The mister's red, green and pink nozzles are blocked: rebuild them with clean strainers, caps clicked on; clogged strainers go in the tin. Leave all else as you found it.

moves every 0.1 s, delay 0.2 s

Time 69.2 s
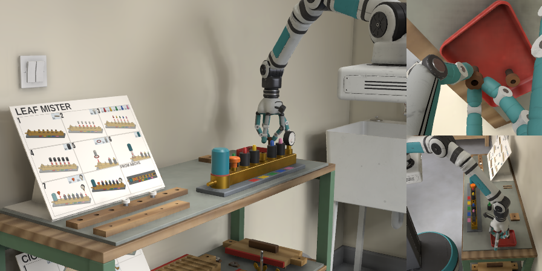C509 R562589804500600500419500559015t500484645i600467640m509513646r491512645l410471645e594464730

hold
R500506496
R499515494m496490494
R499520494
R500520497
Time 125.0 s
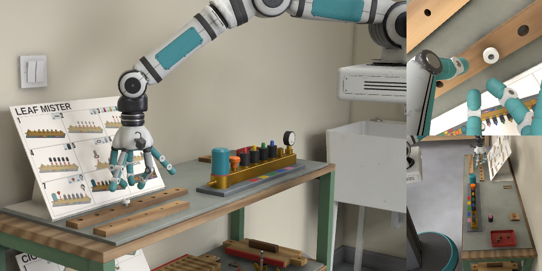C509 R454591621501600501419500559030t500477647i613463629m513519647r486519647l388463629e541476637

R500498498
R501498500
hold
hold
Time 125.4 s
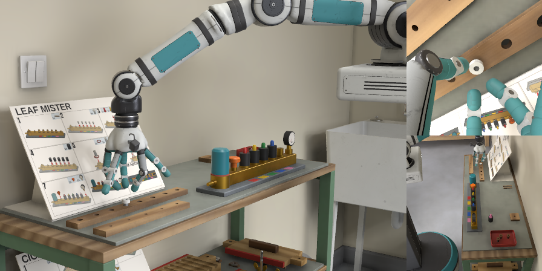C509 R453591620500600500419500559030t500477647i613463629m513519647r486519647l388463629e541478636

hold
hold
hold
R502498502
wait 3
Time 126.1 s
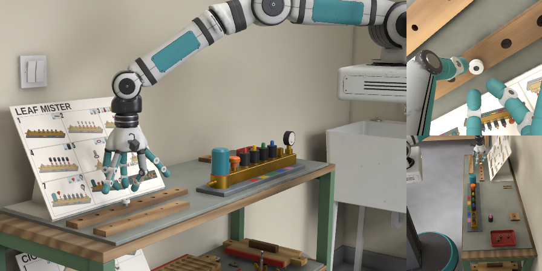C509 R453591620500600500419500559030t500477647i613463629m513519647r486519647l388463629e541478636

R500509501
R498518502
R499520502
R501515501
R502508501
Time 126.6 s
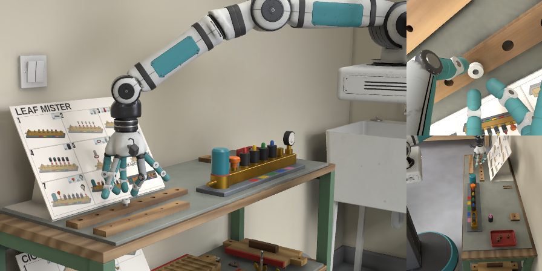C509 R452598620500600500419500559030t500477647i613463629m513519647r486519647l388463629e540485636

hold
hold
hold
R502500501t500503500m498497500r503497500
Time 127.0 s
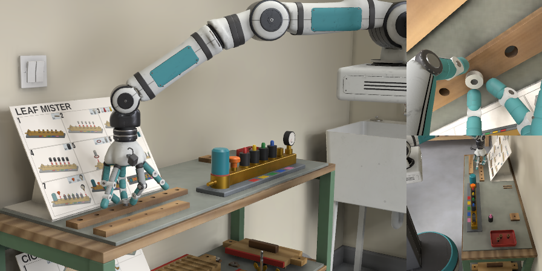C509 R452600620500600500419500559030t500477647i613463629m513519647r486519647l388463629e540487636

R502501501t500505500m497496500r504495500
Rt500505500m497495500
Rt500505500m497495500r504495500
Rt500505500m497495500r503496500
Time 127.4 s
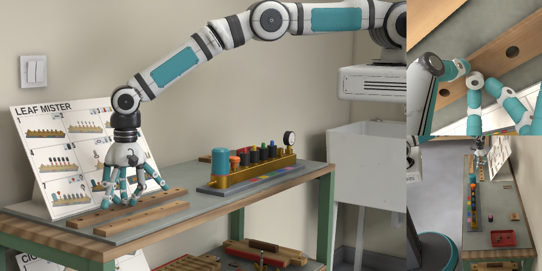C509 R452601621500600500419500559020t500481647i613463629m511515647r489515647l388463629e540488636

Rt500502499m499498499r502497499
Rt500507496i498501502m496495496r504494496l503501503
Rt500511493i495502505m494491493r506491493l506502505
Rt500512493i493502506
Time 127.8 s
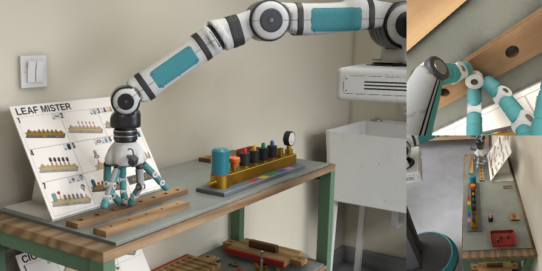C509 R452601621500600500419500559016t500483646i612464630m509513646r491513647l389464631e540488636

R501497500i493502506r506492494l506502505
R501488500t500509495i494502505m496493496r504494496l506502505
R503477502t500507496i494502505m497494497r503496497l506502505
R509471512l506502504
